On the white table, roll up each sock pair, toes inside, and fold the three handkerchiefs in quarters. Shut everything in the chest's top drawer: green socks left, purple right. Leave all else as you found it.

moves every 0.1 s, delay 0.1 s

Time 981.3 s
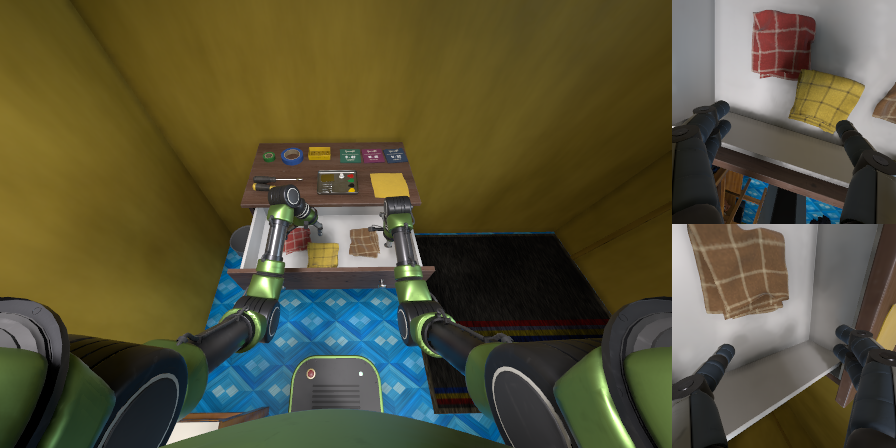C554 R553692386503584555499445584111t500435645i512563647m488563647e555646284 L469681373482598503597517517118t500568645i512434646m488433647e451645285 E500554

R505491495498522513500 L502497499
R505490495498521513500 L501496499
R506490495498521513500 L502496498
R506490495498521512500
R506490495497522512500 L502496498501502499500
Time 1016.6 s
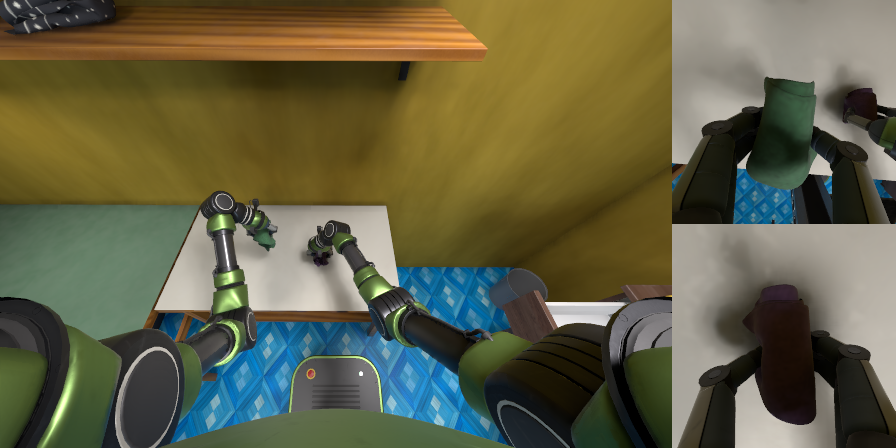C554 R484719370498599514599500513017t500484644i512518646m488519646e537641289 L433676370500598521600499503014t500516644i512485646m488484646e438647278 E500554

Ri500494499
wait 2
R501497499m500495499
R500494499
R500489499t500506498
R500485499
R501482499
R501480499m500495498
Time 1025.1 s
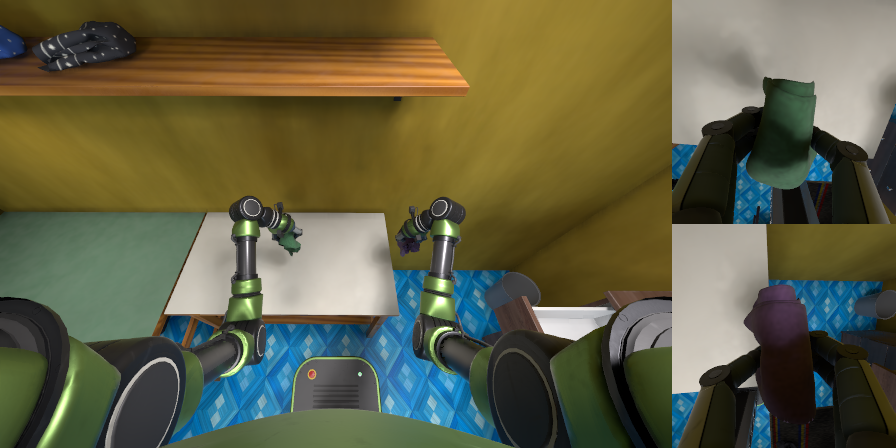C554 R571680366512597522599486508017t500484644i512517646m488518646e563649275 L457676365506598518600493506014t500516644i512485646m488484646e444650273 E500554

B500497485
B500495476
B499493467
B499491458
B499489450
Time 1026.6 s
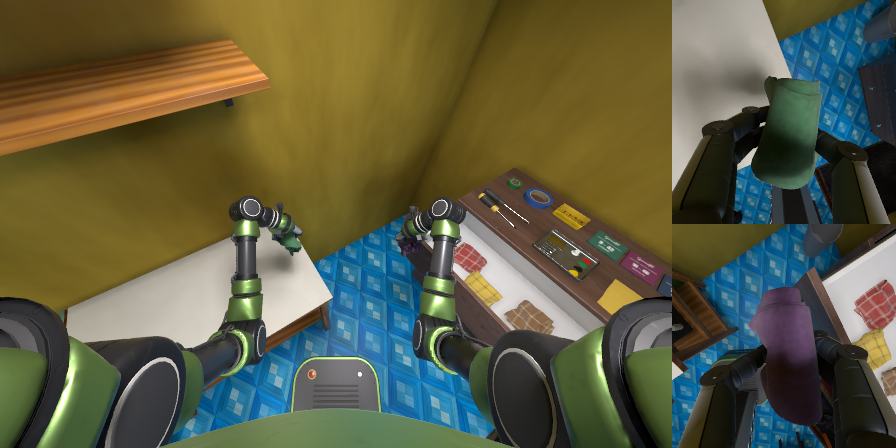C554 R571680366512597522599486508016t500484644i512517646m488518646e563649275 L457675365506598518600493506014t500516644i512485646m488485646e444650272 E500554

B498483419
B498484422
B498485426
B498486431
B498487436
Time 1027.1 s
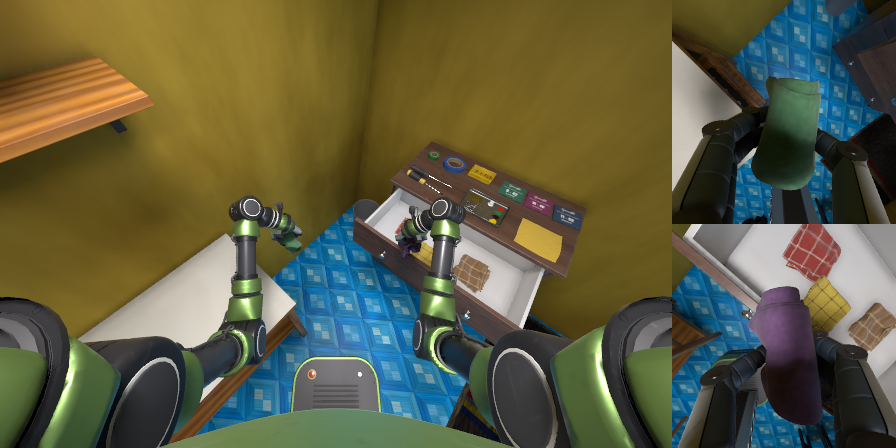C554 R571680366512597522599486508016t500484644i512517646m488518646e565649273 L457675365506598518600493506014t500516644i512485646m488485646e445650274 E500554

B499488443
B499490450
B500492459
B500493467
B500495476
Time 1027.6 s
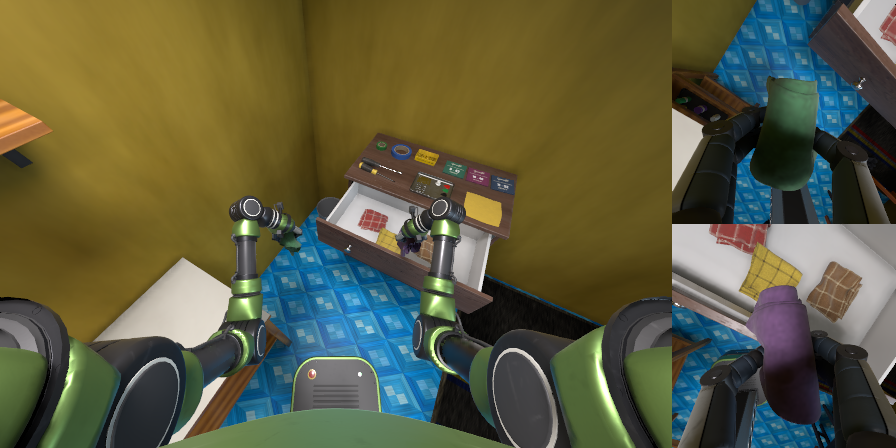C554 R571680367512597522599486508015t500484644i512517646m488517646e563649274 L457675365506598518600493506014t500516644i512485646m488485646e444650273 E500554

B499497484
B500499492
B505500491
B513502479
B522503462
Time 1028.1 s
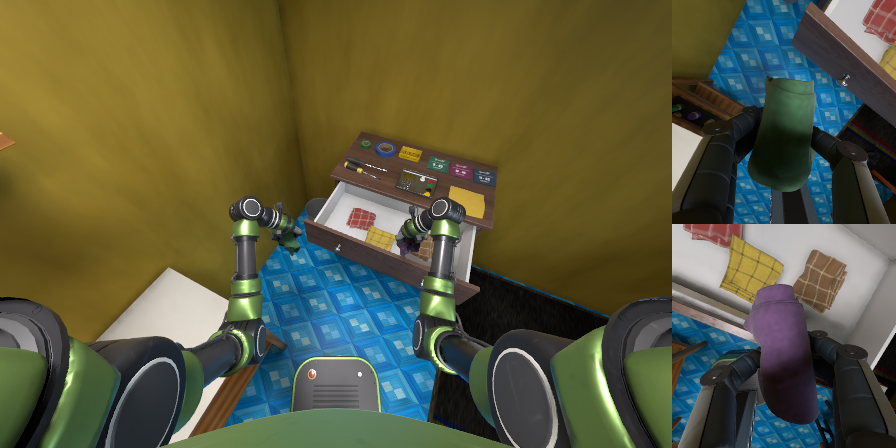C554 R571680367512597522599486508015t500484644i512517646m488517646e564649277 L457675366506598518600493506014t500516644i512485646m488485646e444650276 E500554

B531503448
B538502438
B542503430
B543503427
R501499497 B542503427
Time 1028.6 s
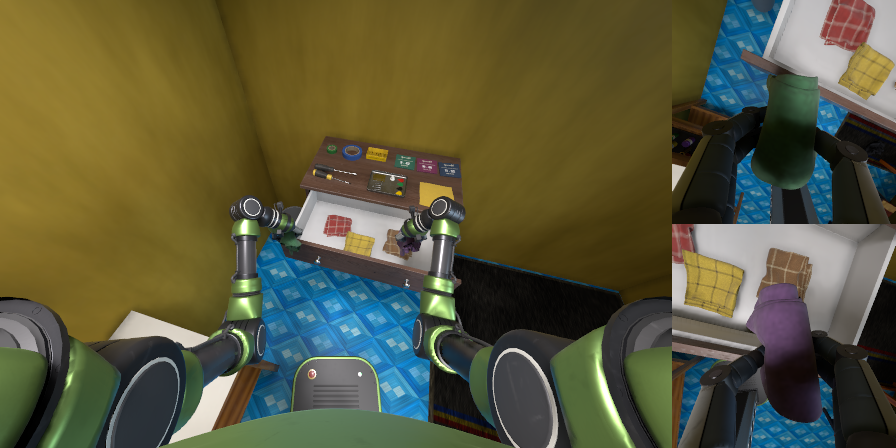C554 R571681367512597522599486508015t500484644i512516646m488517646e565649275 L457676366506598517600493506014t500516644i512485646m488485646e445650277 E500554

B540502432
B535502439
B529502451
B520502464
B511502480
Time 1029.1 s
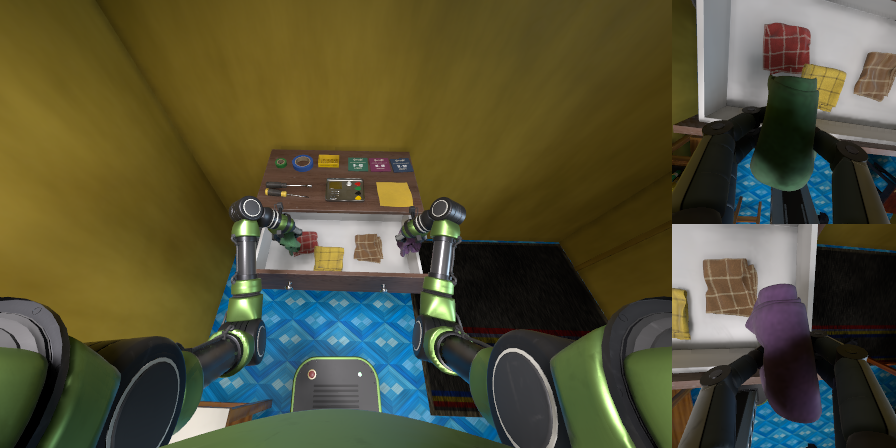C554 R571681366512597522599486508015t500485644i512516646m488517646e563649273 L457676365506598517600493506014t500516644i512485646m488485646e444650273 E500554

hold
hold
hold
hold
hold
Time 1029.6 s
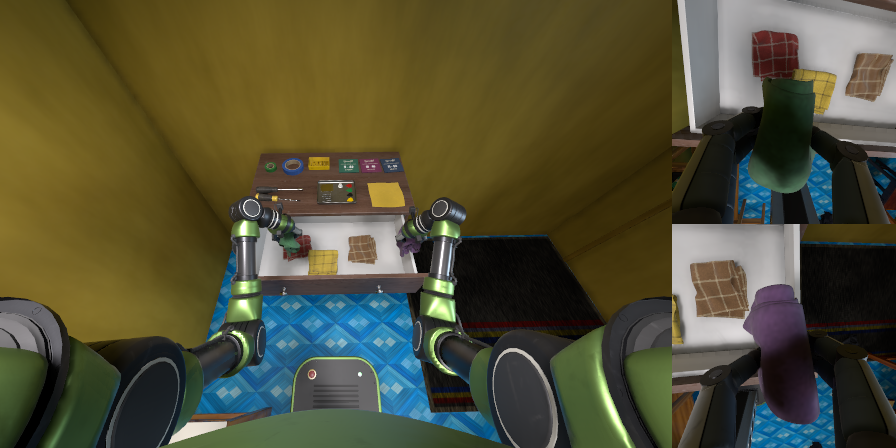C554 R571680367512597522599486508015t500485644i512516646m488517646e563649276 L457675366506598518600493506014t500516644i512485646m488485646e444650274 E500554

hold
hold
hold
hold
hold
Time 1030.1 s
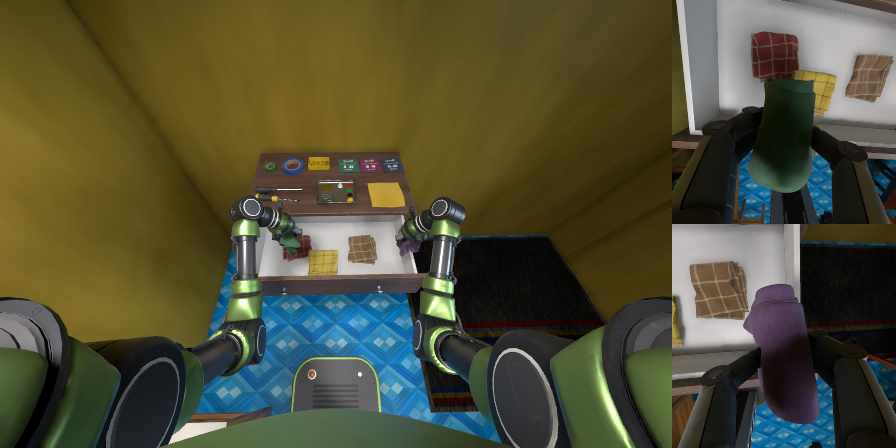C554 R571680366512597522599486508015t500485644i512516646m488517646e563649274 L457675365506598518600493506014t500516644i512485646m488485646e444650272 E500554

hold
hold
hold
hold
hold
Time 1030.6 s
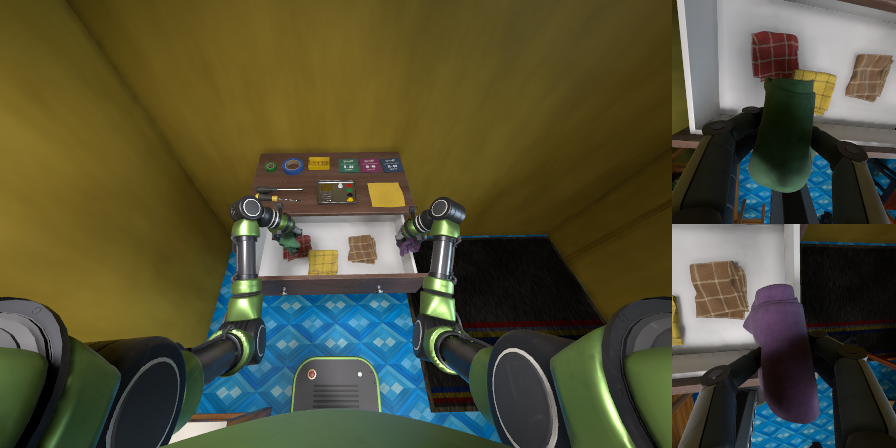C554 R571680366512597522599486508015t500485644i512516646m488517646e563649275 L457675365506598518600493506014t500516644i512485646m488485646e444650273 E500554

hold
hold
hold
hold
hold
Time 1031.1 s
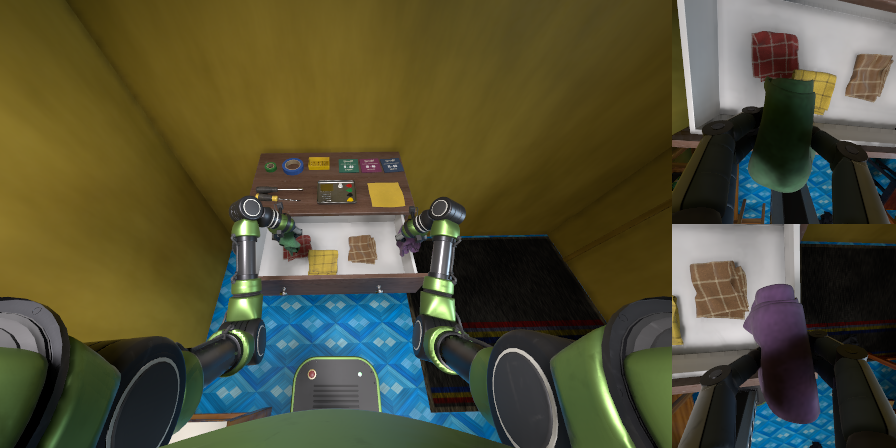C554 R571680366512597522599486508015t500485644i512516646m488517646e563649275 L457675365506598518600493506014t500516644i512485646m488485646e444650273 E500554

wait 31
R499503498500500499500 L499503498
R498507498499500498500 L498507498499500499500
R496514498498500496500 L496514497
R494519498497500495500 L495519496498500498500
R493523498496500494500 L495524496497500497500
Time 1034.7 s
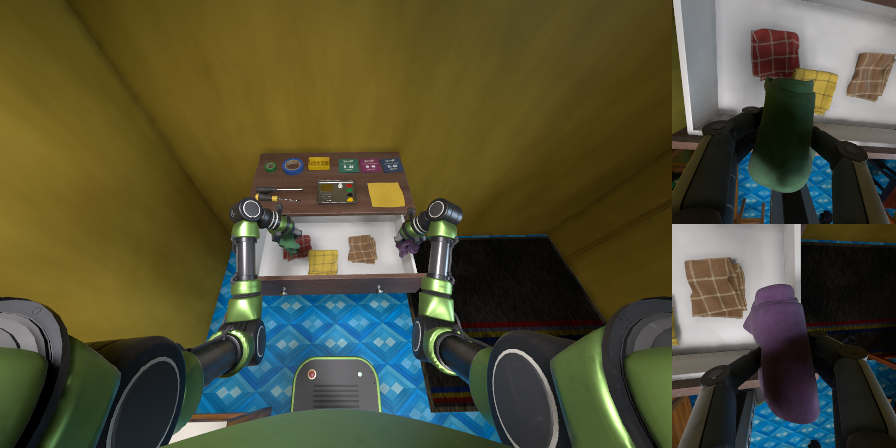C554 R570684366515597520598483508015t500485644i512516646m488517646e562649274 L456679365507598516600492506014t500516644i512485646m488485646e443650272 E500554

R492526497496500493500 L494526496497500497500
R493527497496499493500 L494527496497500497500
R493528497496499493500 L494528496497500497500
R494528498496499493500 L495528496497500497500
R494528498497500493500 L495528497497500497500
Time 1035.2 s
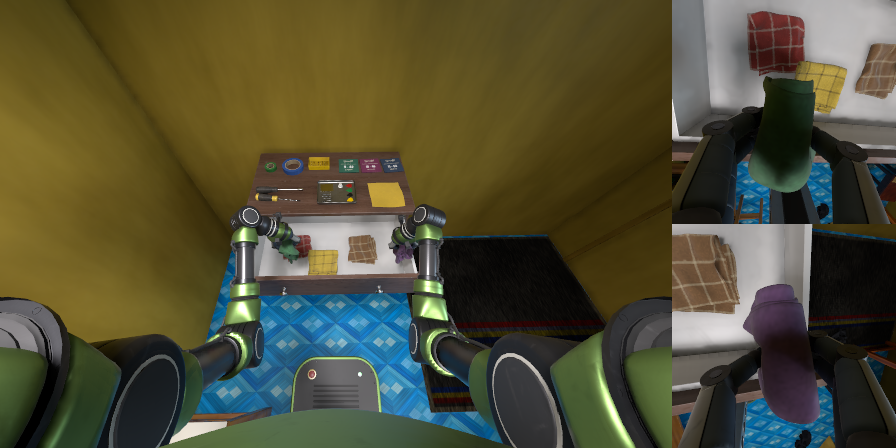C554 R568695365524596515596474510015t500485644i512516646m488517646e560650274 L454690363511599512599488506014t500516644i512485646m488485646e443650271 E500554

R494528498497500494500 L495527497
R494528498497500494500 L495527497498500498500
R495528498497500495500 L495527497498500498500
R495528498498500495500 L495528497498500497500
R496528498498501496500 L496528498498500497500
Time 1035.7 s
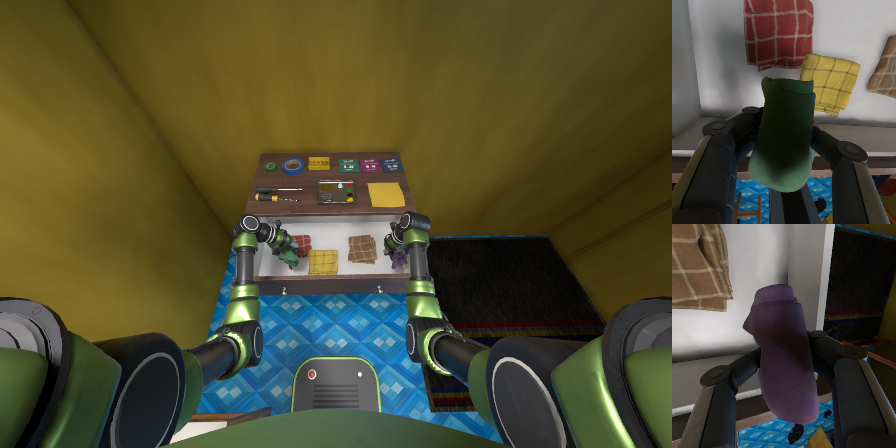C554 R566707365532594510594467512015t500485644i512516646m488517646e559649275 L452702363514599508599485507014t500516644i512485646m488485646e442650271 E500554

R496528498498501496500 L496528498499500497500
R496528498498501496500 L496528498499500498500
R496528498498500496500 L496527498499500498500
R497528498498500496500 L496527498499500498500
R497526498498500497500 L497525498499499497500
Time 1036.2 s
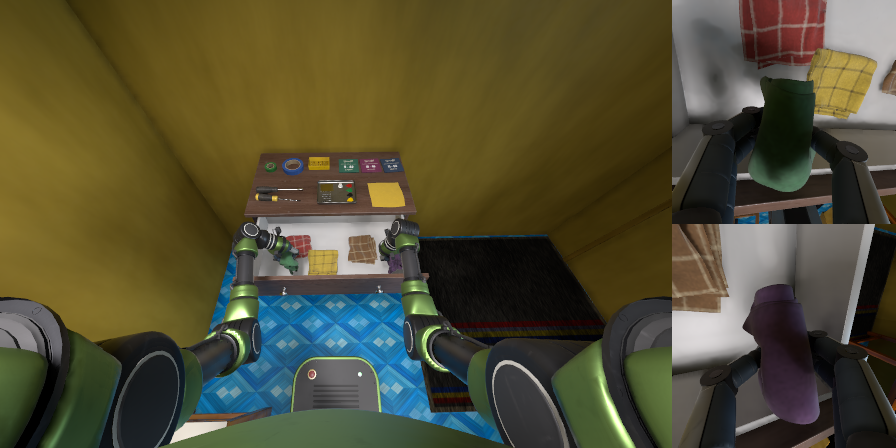C554 R565718365537592507592462512015t500485644i512516646m488517646e558649277 L451713362518598506598482507014t500516644i512485646m488485646e441649273 E500554

R497521498498500497500 L498521498
R498516499 L498515499499500498500
R499509499 L499508499
hold
L500501499500500500500
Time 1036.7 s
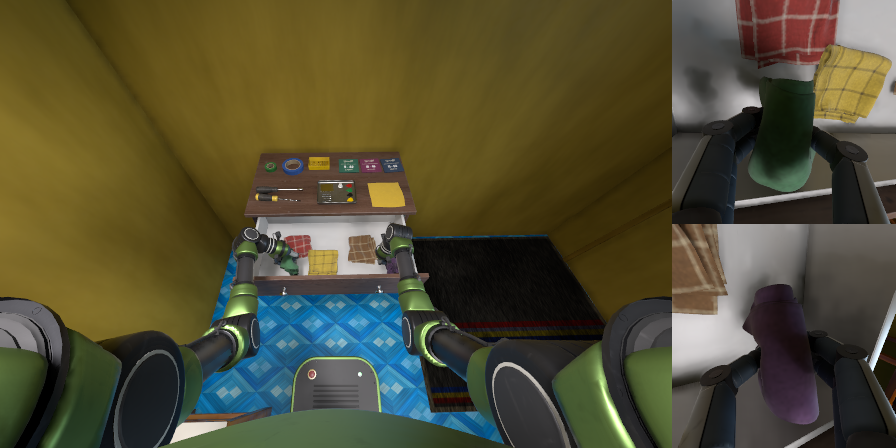C554 R564725364540592506591460513015t500485644i512516646m488517646e557648279 L450720362520598505597479508014t500516644i512485646m488485646e440649275 E500554

hold
hold
hold
hold
hold
R501499499
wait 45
R502498499500501499500
R503497499500501498500
R505494499501500496500 L499499498
R507493499501500494500
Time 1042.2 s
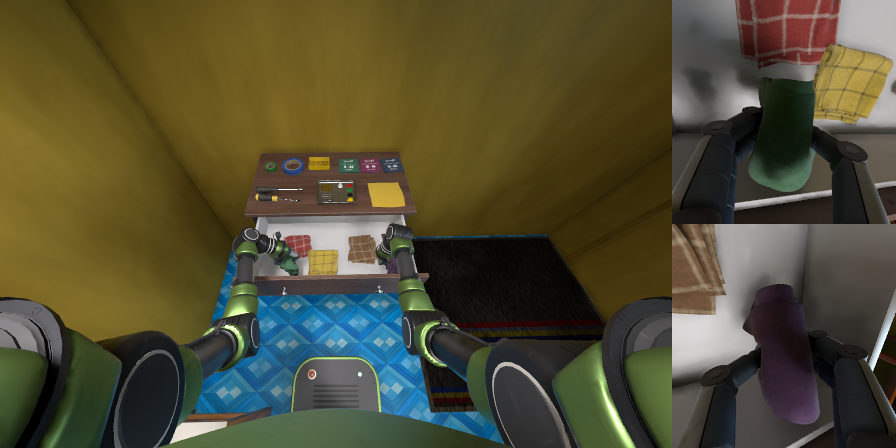C554 R565725364541591505590459512015t500485644i512516646m488517646e557648279 L450720362520598505597479508014t500516644i512485646m488485646e440649275 E500554

R509494499502500491500 L497500498
R509497499502500490500 L496501498
R508502499501500491500 L495502499
R505507499501500494500t500505499 L494503499
R502510499500500499500 L492505499500500501500
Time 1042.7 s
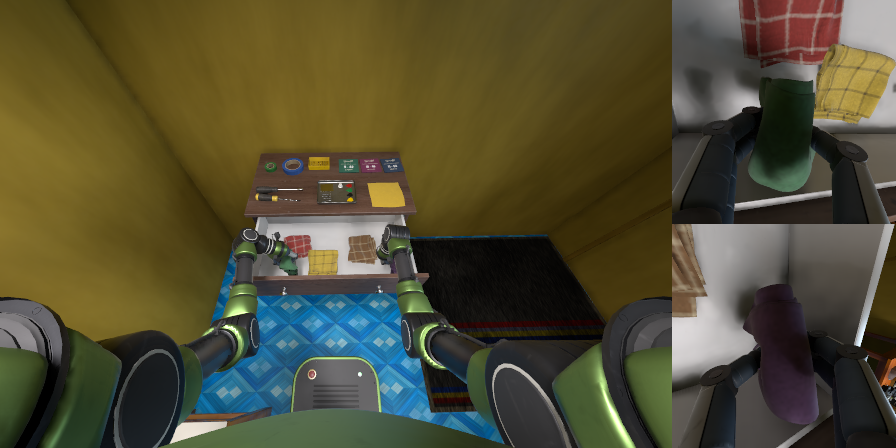C554 R568724364551586507585449512015t500485644i512516646m488517646e556648278 L449720362520598505597479508014t500516644i512485646m488485646e439649276 E500554

R499510499500500503500 L490506499499499502500
R496508499499500506500t500505498m500495498 L488506499499499503500
R494507499499500507500m500494498 L488507499499499503500
R492506499499500508500 L488507499499499503500
R491506499499500508500 L488508499499499503500
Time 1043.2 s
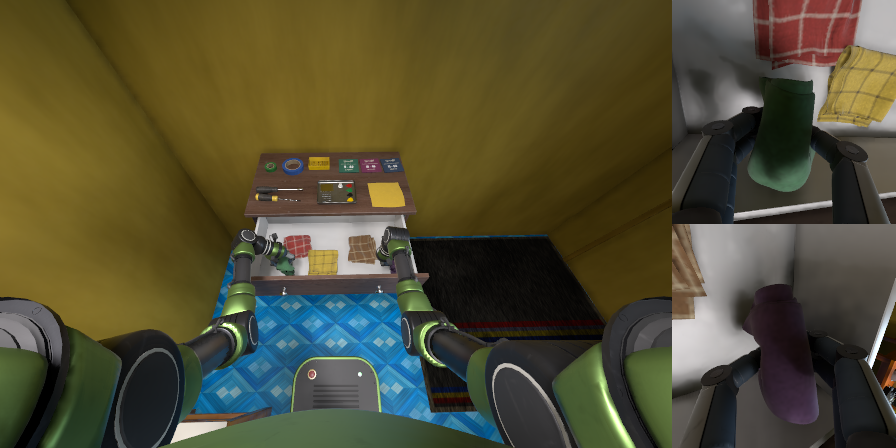C554 R567728364546589506588454512014t500485644i512516646m488517646e557648279 L444723362517598504598482510014t500516644i512485646m488485646e438648277 E500554

R492506499499500510500 L489508499499499504500
R493506499499500511500 L489509498499500504500
R493506499499500511500 L490509499499500504500
R493506499499500511500 L490509499498499505500
R493505499499500512500 L491509499498499505500
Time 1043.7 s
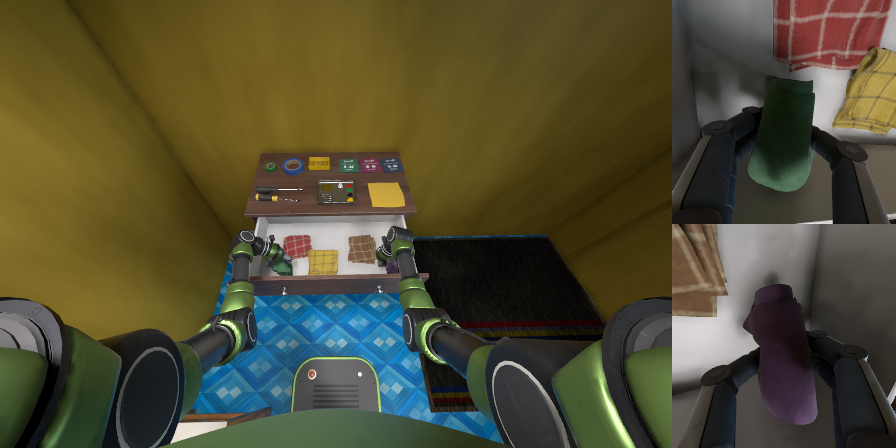C554 R563731364533594505594467513014t500485644i512516646m488517646e558647281 L439727361512599502599488511014t500516644i512485646m488485646e437647279 E500554

R494506499498500512500 L491510499499499505500
R495506499498500512500 L492510499499499504500
R495506499498500512500 L492510499499499504500
R495506499499500512500 L493511499499499505500
R495506499499501512500 L494511499500499505500
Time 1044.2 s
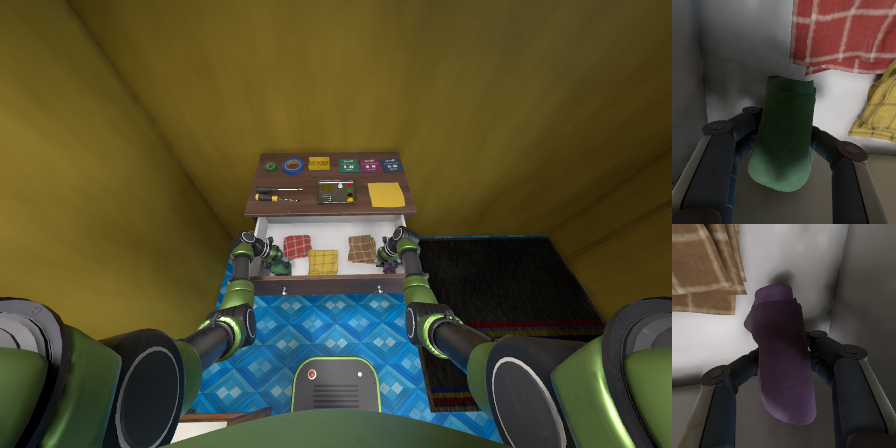C554 R561733364518598502597482513014t500485644i512516646m488517646e561646284 L436731361506600501599494512014t500516644i512485646m488485646e437646281 E500554

R495507499499500512500 L495510498500499505500
R496506499499500511500 L495509499500499504500
R497505499499500510500 L496507499500500503500
R497503499499500507500t500506498 L497506499500500502500
hold
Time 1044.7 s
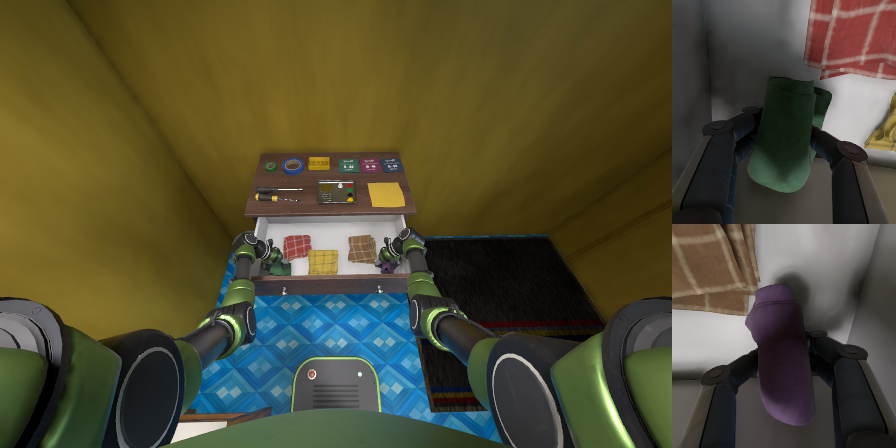C554 R558736364502600500599498513014t500485644i512516646m488516646e563644288 L434736361500600500599499513013t500516644i512485646m488485646e437646282 E500554

R499500499500500502500 L500501499500500501500
hold
Rm500496499
hold
hold
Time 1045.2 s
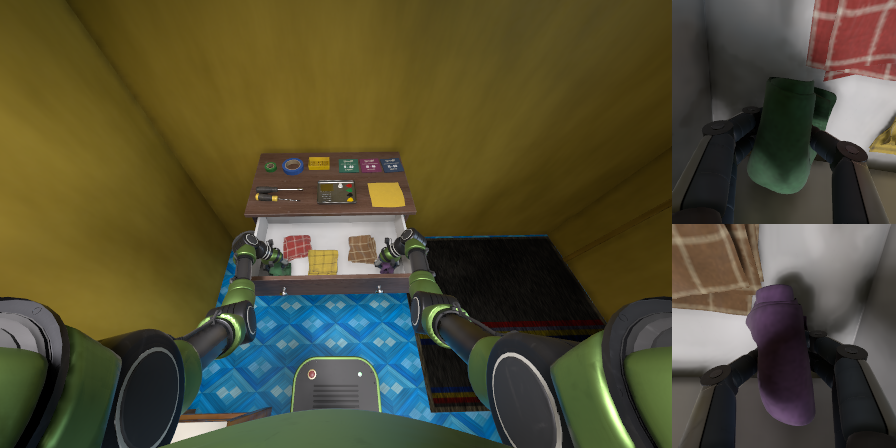C554 R558736364501600500599499513014t500485644i512516646m488516646e563644288 L433736361500600500599500514013t500515644i512485646m488485646e437646282 E500554

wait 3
R501499499t500505498i500496499m500497499 L501499499t500496499i500503499m500503499
R502500499t500494501i500506501m500507501 L502499499t500509501i500491501m500491501
R503500499t500480502i500519502m500519502 L503499499t500527503i500473502m500474502
R503500499t500474501i500525501m500524501 L504500499t500533501i500472501m500468500
R503499499t500477500i500521500m500520500 L504499499t500527499i500474499m500474499
R503499499t500488499i500511499m500511499 L504499499t500514499m500486499
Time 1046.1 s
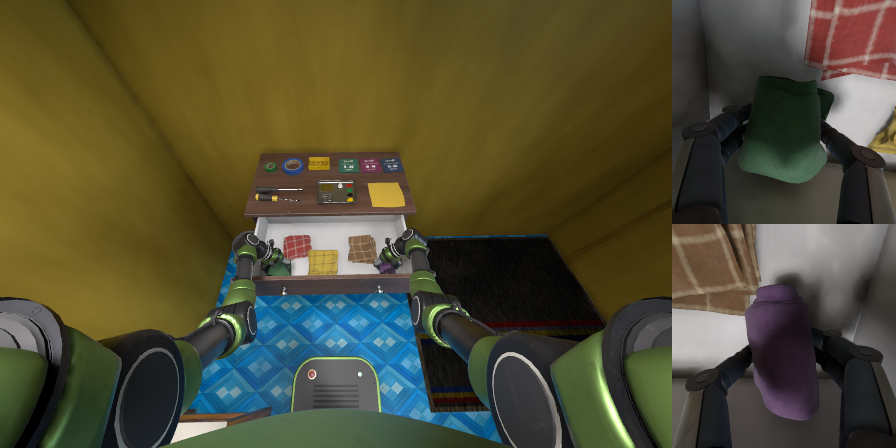C554 R559737364501600500599499513060t500460646i512538647m488538647e564643289 L435736361500600500599500513072t500546646i512458647m488456647e437646282 E500554

Rt500496500 L504499500
Rm500501500 L504499500t500501500i500497500
Rt500501500 L504499500
L504499499
hold
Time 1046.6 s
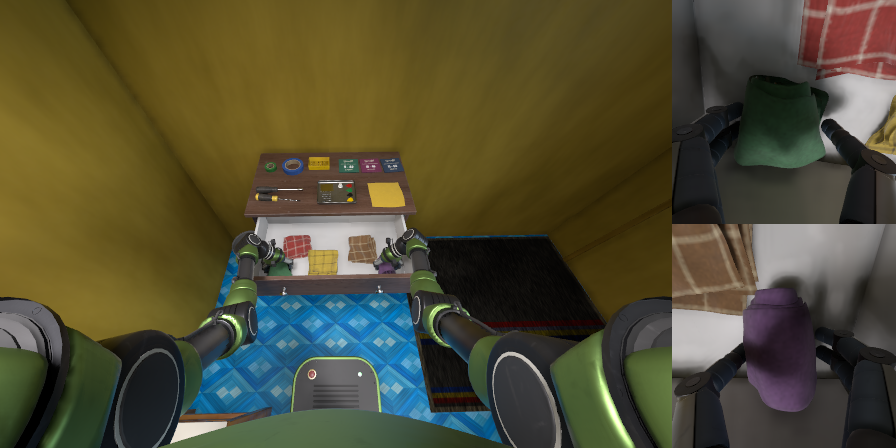C554 R559736364501600500599499513068t500457645i512542647m488542647e564643289 L436736361500600500599500513084t500551646i512450647m488450647e438646281 E500554

R499499499
hold
R498499499
R498499499
R498499499
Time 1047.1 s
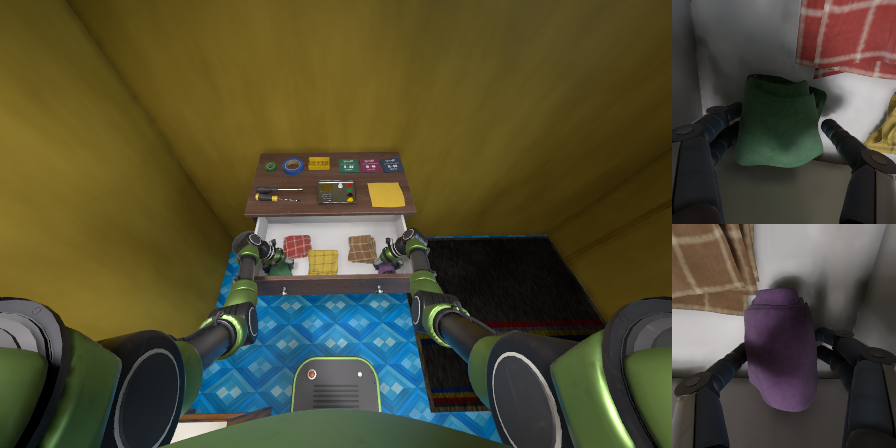C554 R559736364501600500599499513068t500457645i512542647m488542647e564643289 L437736361500600500599500513084t500551646i512450647m488450647e438646281 E500554

R498499499
R498499499
R498499499 L499499499
R498499499
L498499499
